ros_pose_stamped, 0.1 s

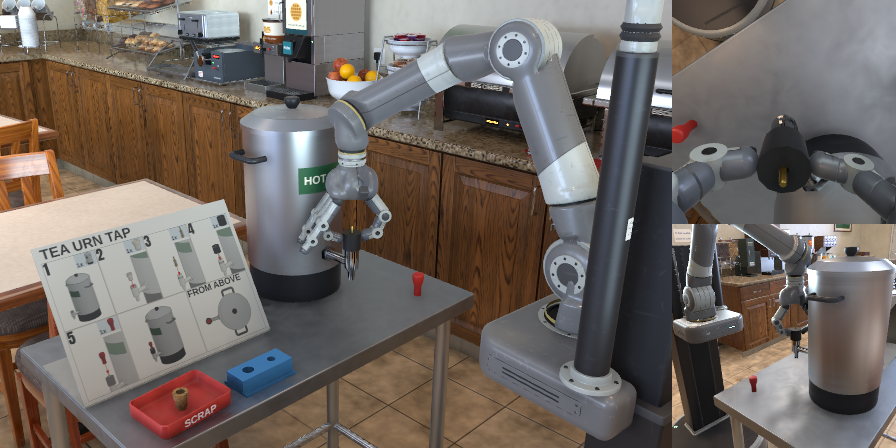R 572 108 174, -1 0 -100, 46 89 0, 40, tips 0 -32 158, 30 109 170, 0 30 160, -30 106 171. Camera -553 1044 759, 73 -58 -35, -62 -78 0
pose: {position: {x: 0.5718, y: 0.1081, z: 0.1741}, orientation: {x: -0.238, y: -0.971, z: 0.002, w: 0.003}}
gripper: {position: 0.0395}
thumb: {thumb_x: 0.0000, thumb_y: -0.0324, thumb_z: 0.1577}
index: {index_x: 0.0303, index_y: 0.1085, index_z: 0.1700}
middle: {middle_x: 0.0000, middle_y: 0.0304, middle_z: 0.1598}
ring: {ring_x: -0.0303, ring_y: 0.1065, ring_z: 0.1711}

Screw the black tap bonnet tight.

pose: {position: {x: 0.5718, y: 0.1082, z: 0.1738}, orientation: {x: -0.153, y: -0.988, z: 0.002, w: 0.003}}
gripper: {position: 0.0465}
thumb: {thumb_x: 0.0000, thumb_y: -0.0364, thumb_z: 0.1587}
index: {index_x: 0.0303, index_y: 0.1095, index_z: 0.1699}
middle: {middle_x: 0.0000, middle_y: 0.0344, middle_z: 0.1598}
ring: {ring_x: -0.0303, ring_y: 0.1068, ring_z: 0.1716}
